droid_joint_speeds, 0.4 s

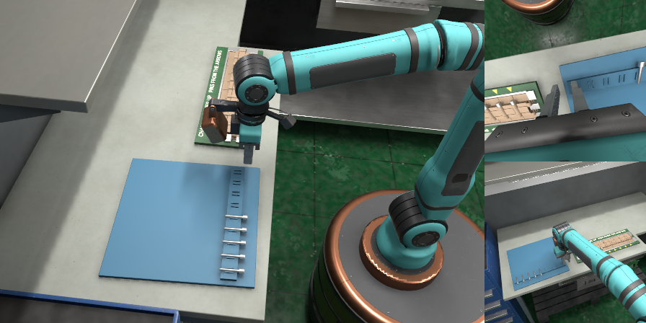R joints -2 -7 109 0 78 8, 584 17 60, 0 0 -100, 10 99 -1, 23. Camera 684 813 896, -7 -68 -73, -100 6 5

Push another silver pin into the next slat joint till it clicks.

[-0.42, 0.08, -0.08, 0.00, -0.01, 0.40, 0.79]
